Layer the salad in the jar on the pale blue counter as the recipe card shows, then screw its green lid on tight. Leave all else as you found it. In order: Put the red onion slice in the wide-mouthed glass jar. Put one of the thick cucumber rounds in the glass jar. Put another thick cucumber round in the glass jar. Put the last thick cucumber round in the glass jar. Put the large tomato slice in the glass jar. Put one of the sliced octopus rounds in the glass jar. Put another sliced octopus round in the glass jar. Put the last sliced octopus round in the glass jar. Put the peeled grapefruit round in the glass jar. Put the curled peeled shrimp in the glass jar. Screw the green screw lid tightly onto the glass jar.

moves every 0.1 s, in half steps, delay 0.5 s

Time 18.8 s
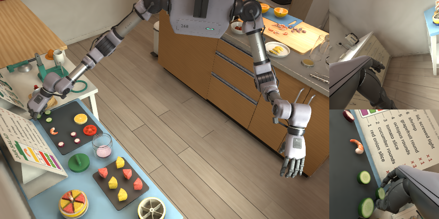C545 R344781509463592511459494409018t515524625i522569625m505544574r489540566l473538559e432706569 L636743421500600500514500599096t515512623i526395624m505394625r484394622l460398603e635717522

R500478500t501511497i499489497m500500497r500500497l500500497
R506458497m500500497r500500497
R530448484500506500500m500500497l500500498
R557450468500514500500t502511498i499489497m500500497r500500497l500500498
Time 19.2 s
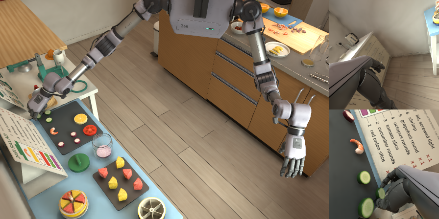C545 R344781509463592511459494409016t515525624i522568626m505544574r489540566l473538559e432706569 L636743421500600500514500599096t515512623i526395624m505394625r484394622l460398603e635717522

R577460454500518500500t503511498m500500497r500500497l500500498
R584470449500518498500m500500497l500501498
R588474448500520498500m500500497r500501497l500501498
R588476448500520500500
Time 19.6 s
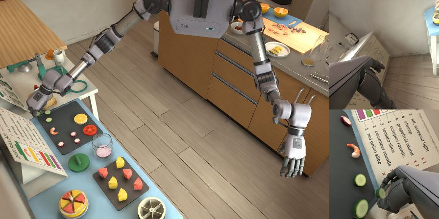C545 R345775509462592511459494409013t514527624i522567625m505544570r489540562l473538556e431706574 L636743421500600500514500599096t515512623i526395624m505394625r484394622l460398603e635717522

R588476448500520500500m500501497l500501498
R586478447500520500500r500501499
R586478447500520500500
R588476446502520498500
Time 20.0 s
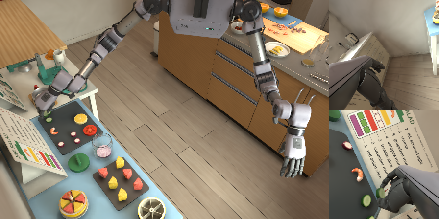C545 R362766499465592516447495415013t515527624i522567625m505544566r489540558l473538554e433708580 L636743421500600500514500599096t515512623i526395624m505394625r484394622l460398603e635717522

R588476448502520498500
R588476446500520500500
R586478449500518500500
R588476448502520500500
